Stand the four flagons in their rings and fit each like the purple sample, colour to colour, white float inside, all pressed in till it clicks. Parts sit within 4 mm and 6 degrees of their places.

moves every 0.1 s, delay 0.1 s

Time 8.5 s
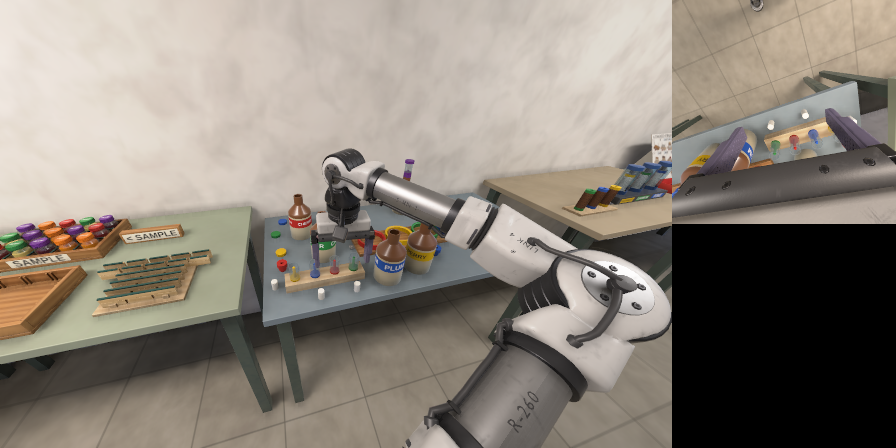C533 R502594352500600500401500486110e567552291 E492533

hold
R500498500
R500493500e500493500
R500486500e500485500
R500479500e500479500
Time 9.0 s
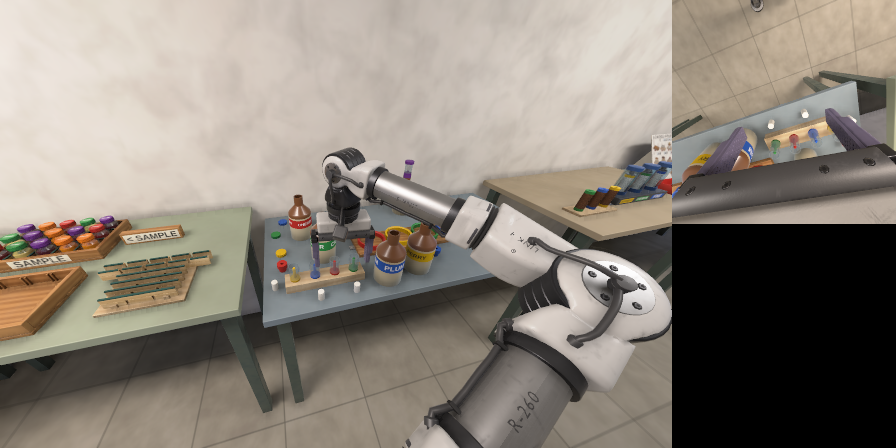C533 R502594352500600500401500486110e567553291 E492533

R500475500e499477500
R500475500e499478500
R500478500e500480500
R500480500e500480500
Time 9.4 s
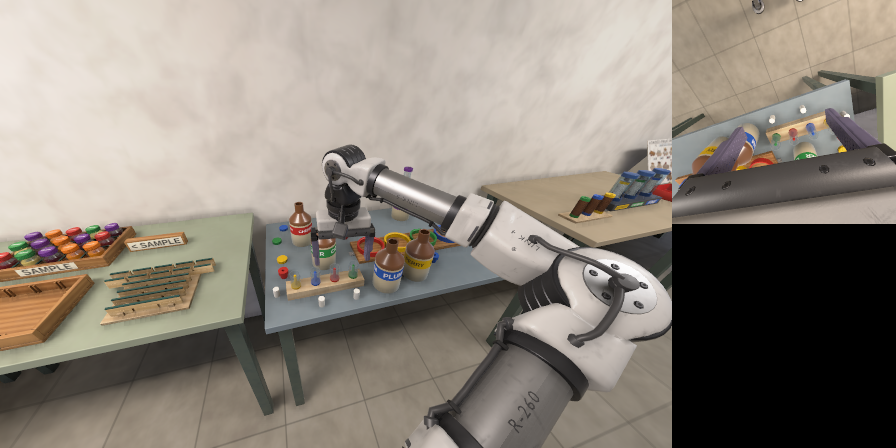C533 R502592352500600500401500486110e567552291 E492533

R500480500e500480500
R500481500e500480500
R500481500e500480500
R500480500e500480500
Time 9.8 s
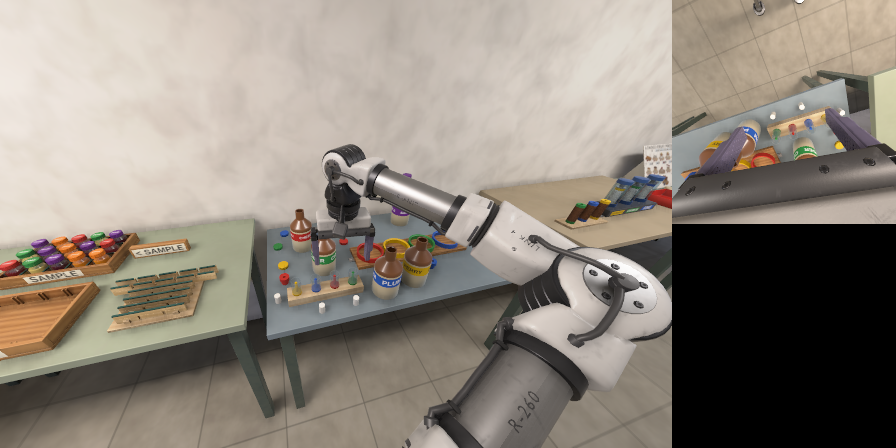C533 R502592352500600500401500486110e567552291 E492533

R500480500e500480500
R500480500e500480500
R500481500e500481500
R500482500e500482500
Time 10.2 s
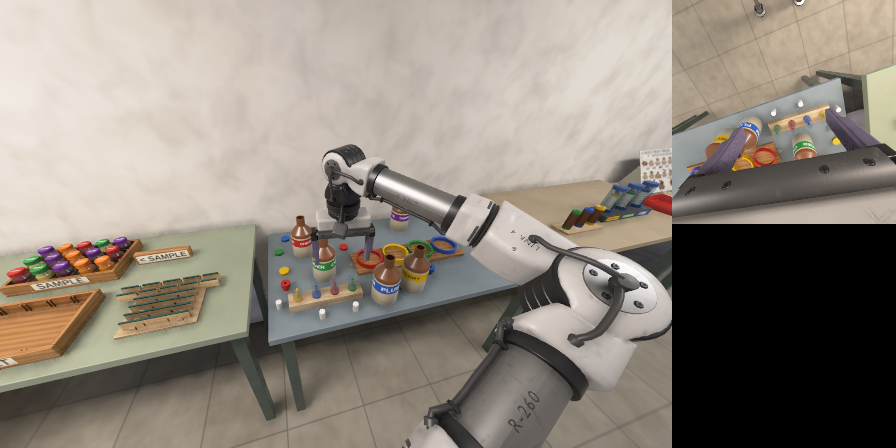C533 R502592352500600500401500486110e567552291 E492533

R500486500e501484500
R500493500e501489500
hold
hold
